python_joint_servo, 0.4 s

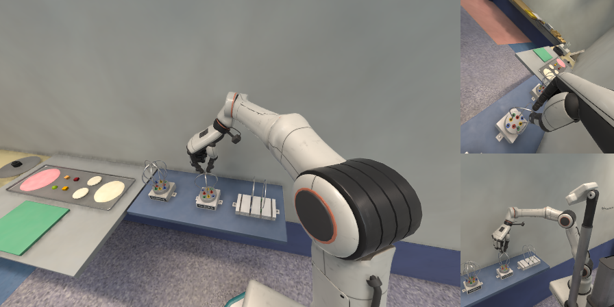R joints -41 20 81 11 89 -113, 408 476 224, 0 -1 -100, -49 87 -1, 0, tips 21 52 177, 23 81 178, 9 61 104, -14 58 92, -31 56 84. Torso joints 474. Base. Camera 20 192 691, 71 31 -63, 40 -92 0
arm.servo_j([-0.710, 0.346, 1.408, 0.193, 1.555, -1.978])
arm.gripper.move(0.000)
arm.move_thumb(0.021, 0.052, 0.177)
arm.move_index(0.023, 0.081, 0.178)
arm.move_middle(0.009, 0.061, 0.104)
arm.move_ring(-0.014, 0.058, 0.092)
arm.move_little(-0.031, 0.056, 0.084)
torso.move(0.474)
base.move(0.000, 0.000, 0.000)

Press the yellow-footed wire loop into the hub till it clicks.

arm.servo_j([-0.711, 0.346, 1.395, 0.186, 1.567, -1.974])
arm.move_index(0.023, 0.080, 0.178)
arm.move_middle(0.009, 0.062, 0.105)
arm.move_ring(-0.014, 0.058, 0.093)
arm.move_little(-0.030, 0.056, 0.084)
